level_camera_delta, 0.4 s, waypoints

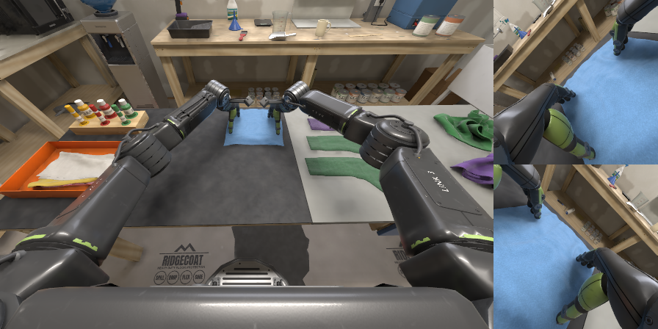R 123 475 602, -1 100 1, -20 -2 98, 96, tips 15 -12 123, 21 106 124, 4 106 125, -12 107 121, -28 104 102. L -58 474 609, 1 100 1, -21 2 -98, 96, tips 15 12 123, 21 -105 124, 4 -106 125, -13 -107 122, -28 -105 102. Base. Head 0 52. Camera 495, 0 79 61, 100 0 0

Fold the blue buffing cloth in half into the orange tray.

R501506501t500500500i500500500m500500500r500500500l500500500 L499505500t500500501i500500500m500500500r500500500l500500500 E500500
